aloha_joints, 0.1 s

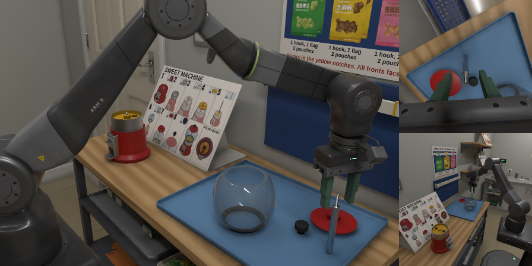R joints 31 54 54 1 72 -98, 582 -391 143, 1 1 -100, -92 39 0, 50. Torso joints 455. Base. Camera -74 -699 560, 61 70 -37, 75 -66 0
[0.545, 0.947, 0.938, 0.009, 1.253, -1.714, 0.45, 0.455, 0.000, 0.000, 0.000]

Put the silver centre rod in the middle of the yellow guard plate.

[0.544, 0.987, 0.970, 0.007, 1.176, -1.712, 0.45, 0.455, 0.000, 0.000, 0.000]
